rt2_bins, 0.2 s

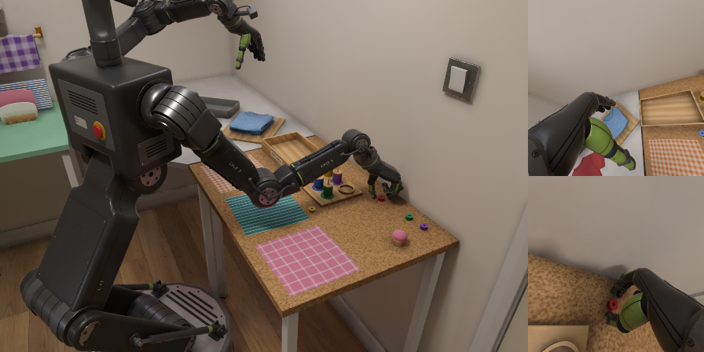R 529 -542 18, 0 -1 -100, 67 -75 1, 33, tips 15 23 124, 24 70 125, 6 71 125, -10 40 66, -22 39 59. L 480 -63 366, 0 0 -100, -100 0 0, 96, tips 15 12 123, 21 -106 124, 4 -106 125, -13 -107 122, -28 -104 102. Base. Camera -513 -910 731, 66 53 -52, 62 -78 -1

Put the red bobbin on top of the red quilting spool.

0 128 128 127 128 128 128 167 128 128 128 128 128 128 128 128 128 128 128 128 128 128 128 128 128 128 128 128 128 0 128 128 128 128 128 128 128 128 128 128 128 128 128 128 128 128 128 128
